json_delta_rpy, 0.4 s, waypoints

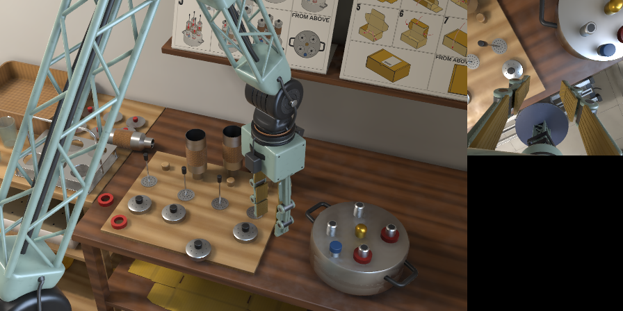R 528 -288 165, 0 -2 -100, -57 -82 2, 64. Camera -392 -537 1145, 72 27 -64, 34 -94 0

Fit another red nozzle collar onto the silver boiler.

{"arm": {"position": {"x": -7.5, "y": 155.4, "z": -26.9}, "rotation": {"roll": 1.2, "pitch": 0.1, "yaw": 0.1}}}
